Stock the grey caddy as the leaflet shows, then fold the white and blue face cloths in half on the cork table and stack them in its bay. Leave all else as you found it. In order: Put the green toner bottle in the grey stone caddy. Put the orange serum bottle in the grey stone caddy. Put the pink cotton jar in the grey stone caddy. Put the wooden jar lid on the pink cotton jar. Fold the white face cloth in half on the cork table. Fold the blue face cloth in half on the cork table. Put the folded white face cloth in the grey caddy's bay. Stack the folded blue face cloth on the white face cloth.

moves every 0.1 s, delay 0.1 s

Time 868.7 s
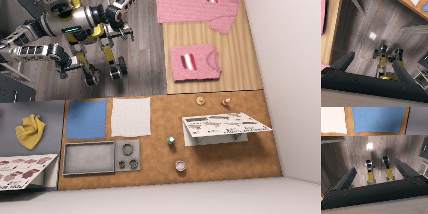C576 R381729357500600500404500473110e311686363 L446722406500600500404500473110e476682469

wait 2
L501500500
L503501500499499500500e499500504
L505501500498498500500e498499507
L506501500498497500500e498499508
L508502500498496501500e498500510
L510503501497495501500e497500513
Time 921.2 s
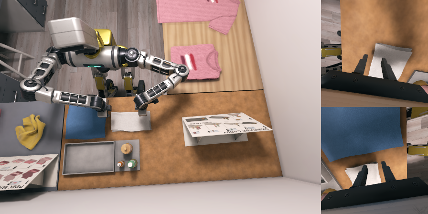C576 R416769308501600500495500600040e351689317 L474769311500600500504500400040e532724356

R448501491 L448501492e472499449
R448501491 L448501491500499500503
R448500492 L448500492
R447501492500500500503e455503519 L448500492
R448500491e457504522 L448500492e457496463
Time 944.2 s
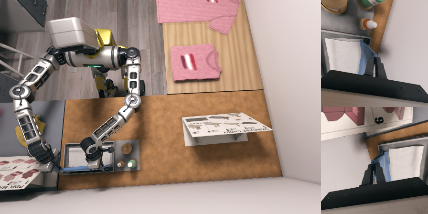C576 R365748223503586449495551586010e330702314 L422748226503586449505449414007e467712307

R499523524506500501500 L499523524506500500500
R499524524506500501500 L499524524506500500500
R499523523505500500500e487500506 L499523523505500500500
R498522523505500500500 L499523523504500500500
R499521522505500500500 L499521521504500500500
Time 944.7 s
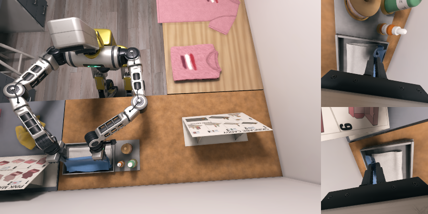C576 R364762237502591459495542591010e321703318 L421762240503591458505458409007e476718308

R499520520504500500500 L499520519505500501500
R499519517504500500500 L499519517505500501500
R499518514504500500500 L500518515504500500500
R500517509503500500500 L499516509503500500500
R500514504502500500511 L499513504502500500514
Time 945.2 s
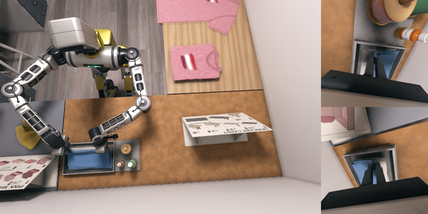C576 R363772245502594465495535593010e317705319 L421772249502594465505465407007e480723308

R499507502 L500507502
R500499502500500500511 L500500502500500500511
R500489504 L500489503
R499480506500500500503 L500480506500500500504
R499469512501500500500 L500469513501500500500
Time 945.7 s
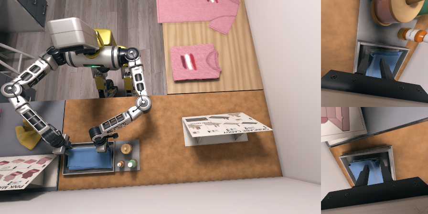C576 R363771247502594465495535594035e316705319 L421771250502594465505465406036e480723308

R498462519503500500510 L501462520503500500510
R495463529505500500500e488479516 L502463529505500500500
R493469537507499501511e486480519 L503468537507500500510
R492471540507500501500 L504471540507500500500
R492471541508500500510 L503471541508500500510
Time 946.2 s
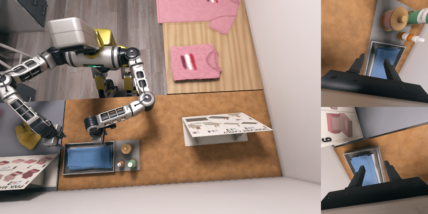C576 R360751264501596474495526596056e308694329 L422750267502597474505474404056e485712311

R492472540508500500500 L503472541508500500500e508483506
R492473538508500501504 L503474539507500500504e510473510
R494479530506500501500 L503479531506500500500e507476509
R497486521504500500500 L502485521505500500500e504483507
R498493510503500500500 L501493510e502491504
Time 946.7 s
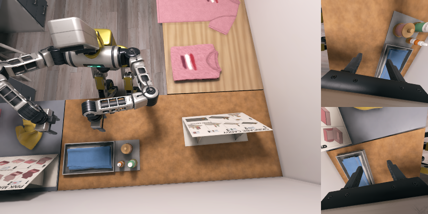C576 R357739281501599484494516599070e303690337 L423738285501599484505484401070e489703314

R499498503 L500498503
hold
hold
hold
hold
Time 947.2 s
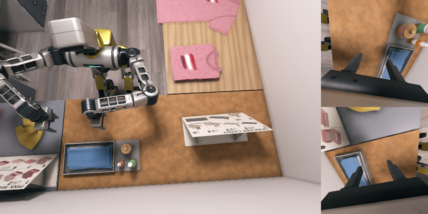C576 R356737283501599486494514599070e302689338 L424737286501599486505486401070e489701315

hold
hold
hold
hold
hold
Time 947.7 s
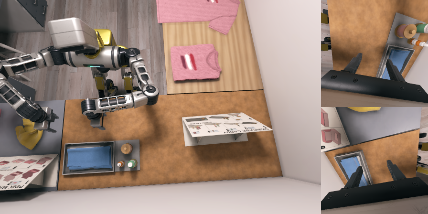C576 R356737282501599486494514599070e302689338 L424737286501599486505486401070e489701315

done
